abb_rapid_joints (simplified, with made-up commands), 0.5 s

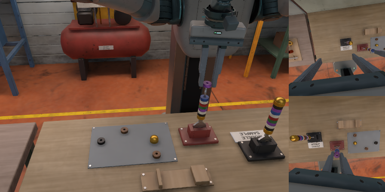R joints 119 39 -99 119 -66 88 -89, 489 -165 974, 0 0 -100, -25 -97 0, 24. L joints 122 28 -89 97 -59 102 -108, 533 112 1103, 0 0 -100, 0 -100 0, 128. Torso joints 550. Camera 1049 -417 1333, -81 10 -57, 13 99 0
T_ROB_R: MoveAbsJ [119.0,39.4,-98.8,118.6,-65.9,88.2,-88.5], v10, fine, tool0;
T_ROB_R: g_MoveTo 24.2;
T_ROB_L: MoveAbsJ [122.3,28.2,-89.0,96.7,-59.4,102.2,-107.9], v10, fine, tool0;
T_ROB_L: g_MoveTo 128.0;
Set_torso [550.2];

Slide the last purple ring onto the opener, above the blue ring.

T_ROB_R: MoveAbsJ [117.8,39.7,-99.2,119.6,-67.3,87.3,-87.9], v30, fine, tool0;
T_ROB_R: g_MoveTo 20.2;
